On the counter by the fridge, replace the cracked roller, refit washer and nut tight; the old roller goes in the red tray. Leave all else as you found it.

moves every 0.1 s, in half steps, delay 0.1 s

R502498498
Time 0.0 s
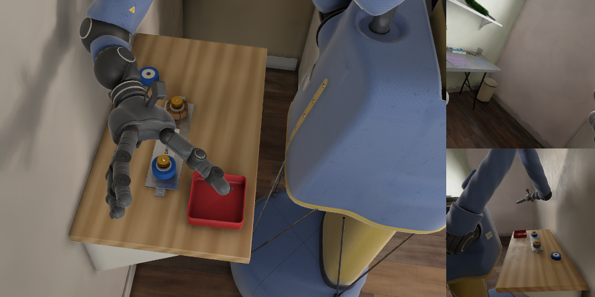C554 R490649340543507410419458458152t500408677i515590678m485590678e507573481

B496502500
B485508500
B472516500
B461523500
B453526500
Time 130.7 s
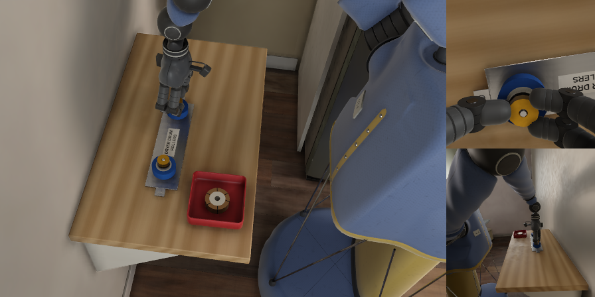C554 R484728453500600500459500409015t500480658i515517659m485518660e524614550

R498498498500550500500t500519488i500487493m500483491
Rt500518489i500491495m500481491
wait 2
Rt500511494i500496497m500488495
Rt500502499i500499499m500497499
Rt500499500i500501500m500501500
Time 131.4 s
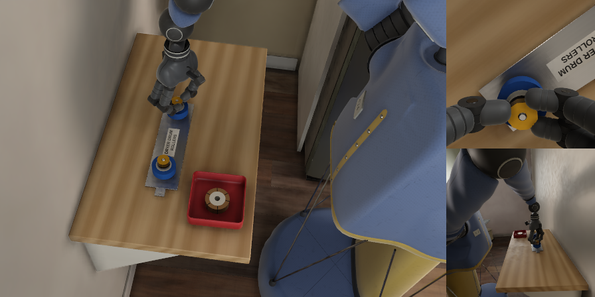C554 R484728452500600500428500431015t500480658i515513658m485521660e523615551

Rt500498500i500502500m500502500
Rt500497500i500503500m500503500
R498498502t500494501i500508500m500506500
Rt500491501i500512500
Rt500492500i500513500
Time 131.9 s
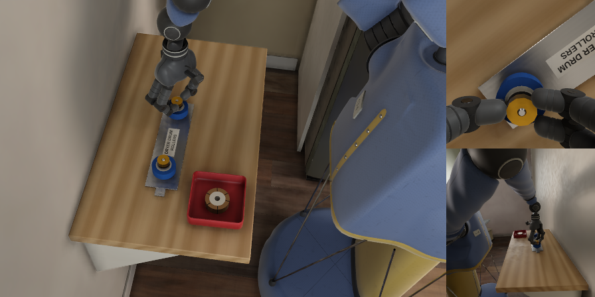C554 R483728453500600500427500432027t500474659i515521659m485526660e523615551

Rt500497500i500507501
Ri500502501
Rt500502500i500499501
hold
R502492498t500495500i500505500m500506500e506490499
R502480498t500491507i500511509m500512509e517468492
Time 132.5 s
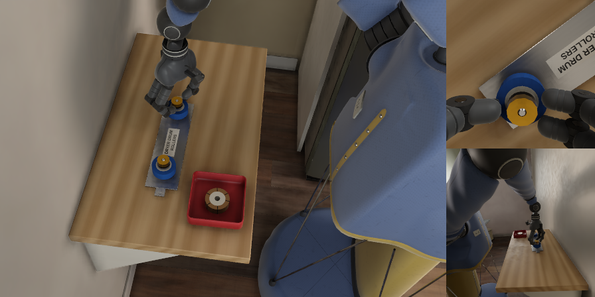C554 R484728453500600500427500432037t500470659i515529660m485529660e523615551

R502460498t500495503i500505501m500506501e529450492
R503436496499498504500t500494507i500510512m500510512e536450499
R504424499499494510500t500486513i500515512m500515512e543458512
R506428499497490522500t500482513i500517512m500517512e551468527
R506436499496486532500i500512505m500512505e555476538
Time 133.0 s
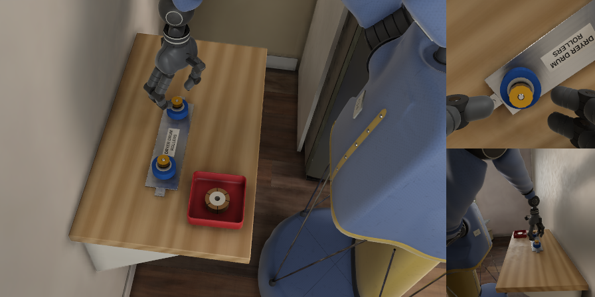C554 R484716453497600499428497430063t500459668i515544673m485544673e531604550

R508444499497484536500e555480540
R508448499497484536500e552484537
R506450497499484536500
R506452497499484534500t500499500
R508458497500486532500
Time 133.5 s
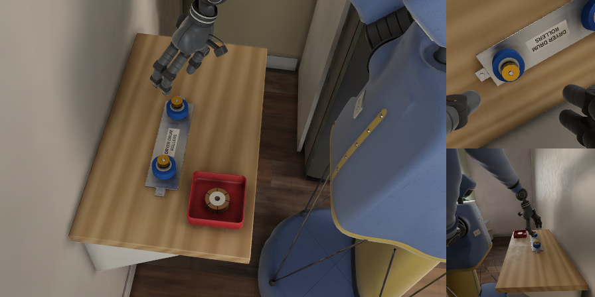C554 R484701453467594494443475422088t500444677i515555678m485555678e545597558

R506464499500490526500t500499500i500500501
R504474499502494518500
R503484496501496510500
R503492496
R502496498500500502500
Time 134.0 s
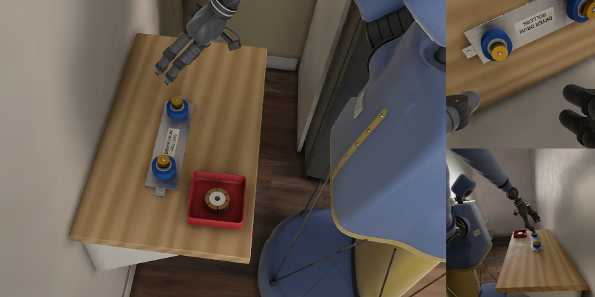C554 R485693453449585491456465417090t500443677i515556678m485556678e552595563

hold
hold
hold
hold
hold
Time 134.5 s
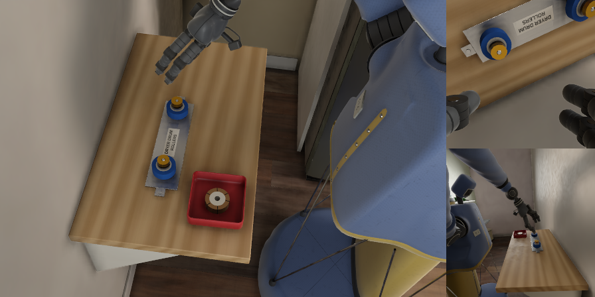C554 R485693453448585491457465417089t500443677i515556678m485556678e553595563

hold
hold
hold
hold
hold
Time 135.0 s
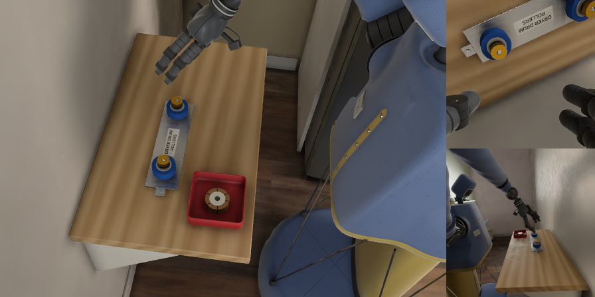C554 R485693453448585491457465417089t500443677i515556678m485556678e553595563

done
